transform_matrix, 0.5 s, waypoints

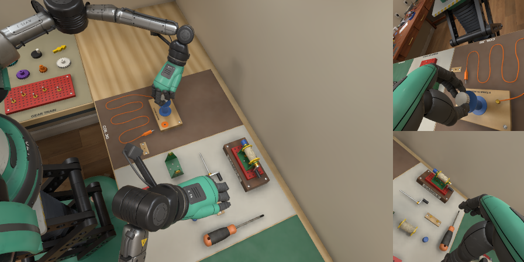R 421 -262 229, 0 0 -100, 100 0 0, 96, tips 15 -12 123, 21 106 124, 4 106 125, -13 107 122, -28 104 102. L 504 122 103, 0 0 -100, 86 51 0, 19, tips 18 -30 124, 24 -64 126, 5 -64 124, -10 -43 56, -22 -42 51. Base. Camera 331 -373 785, 27 42 -87, 89 -45 6
right matrix: -0.001 1.000 0.000 0.421 1.000 0.001 -0.002 -0.262 -0.002 0.000 -1.000 0.229; gripper: 0.096; thumb: 0.015 -0.012 0.123; index: 0.021 0.106 0.124; middle: 0.004 0.106 0.125; ring: -0.013 0.107 0.122; little: -0.028 0.104 0.102
left matrix: -0.510 0.860 0.005 0.504 0.860 0.510 -0.003 0.122 -0.005 0.003 -1.000 0.103; gripper: 0.019; thumb: 0.018 -0.030 0.124; index: 0.024 -0.064 0.126; middle: 0.005 -0.064 0.124; ring: -0.010 -0.043 0.056; little: -0.022 -0.042 0.051
base: 0.000 0.000 0.000

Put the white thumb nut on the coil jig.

right matrix: -0.001 1.000 -0.001 0.422 1.000 0.001 0.000 -0.262 0.000 -0.001 -1.000 0.229
left matrix: 0.175 0.984 -0.004 0.504 0.984 -0.175 0.003 0.118 0.003 -0.004 -1.000 0.103; gripper: 0.023; thumb: 0.018 -0.028 0.124; index: 0.023 -0.067 0.126; middle: 0.005 -0.065 0.125; ring: -0.010 -0.043 0.055; little: -0.021 -0.041 0.051
